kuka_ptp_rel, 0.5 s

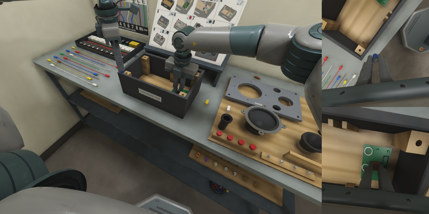R joints 98 -3 -107 72 -76 76 82, 626 123 840, 0 0 -100, -17 -99 0, 15. L joints 127 57 -118 111 109 -87 -5, 534 347 996, 0 0 -100, -81 -58 1, 16. Torso joints 608. Base. Camera 128 29 1328, 60 22 -77, 34 -94 0

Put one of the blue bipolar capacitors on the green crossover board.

R: PTP_REL {A1 -0.39, A2 -0.12, A3 -0.20, A4 -0.24, A5 -0.23, A6 -0.25, A7 -0.07}
R: GRIP(0.0)
L: PTP_REL {A1 -0.04, A2 -0.03, A3 -0.01, A4 -0.09, A5 0.01, A6 0.01, A7 -0.06}
L: GRIP(0.2)
